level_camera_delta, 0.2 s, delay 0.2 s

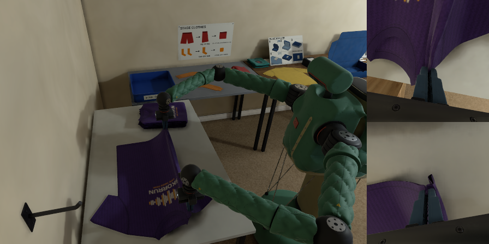R -117 957 1320, 0 100 0, 97 0 23, 4. L 31 956 704, 0 100 0, 97 0 23, 4. Base. Camera 1068, 0 57 82, 100 0 0

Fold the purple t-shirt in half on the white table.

R468447494500500500498 L469447491499500500497
